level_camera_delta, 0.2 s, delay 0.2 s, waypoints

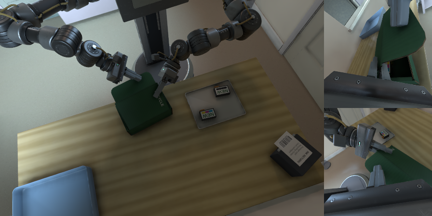R -163 696 417, 71 70 -10, -14 0 -99, 0. L -93 747 363, -53 40 -75, -25 77 59, 7. Base. Camera 872, -8 92 37, 100 9 0

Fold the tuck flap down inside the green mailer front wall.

R505543489500499501500 L502500498501499501493 B500500500
